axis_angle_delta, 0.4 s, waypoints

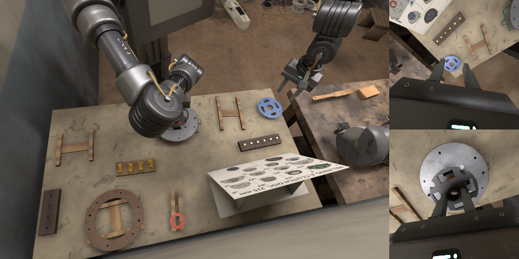R 293 -113 112, 0 0 -100, -60 -80 0, 32. L 550 199 309, 0 0 -100, -97 -22 0, 43. Base. Camera 672 -391 878, -31 34 -89, 61 79 9

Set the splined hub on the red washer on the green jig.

right position: 0.0 0.1 -0.4; gripper: 0.0
left position: 0.0 0.0 0.0; rotation: 0.28 -0.95 -0.09 0.2
base: 0.0 0.0 0.0
